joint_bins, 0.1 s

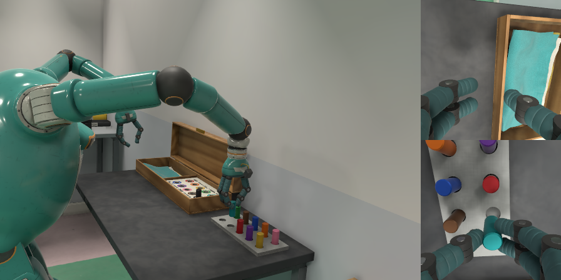R joints 109 67 -116 80 -65 62 25, 549 -343 90, 1 1 -100, -100 1 -1, 11, tips 0 -15 145, 12 12 146, -12 13 147. L joints 116 89 -106 131 -95 64 65, 418 273 162, 25 0 -97, 97 -1 25, 26, tips 0 22 145, 12 -21 146, -12 -21 147. Torso joints 462. Base. Camera -85 -1286 508, 49 85 -19, 87 -48 6

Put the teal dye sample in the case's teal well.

130 128 129 129 128 130 129 0 128 128 128 128 128 128 128 128 128 128 128 128 128 128 128 128 53 128 128 128 128 128 128 128 128 128 128 128 128 128
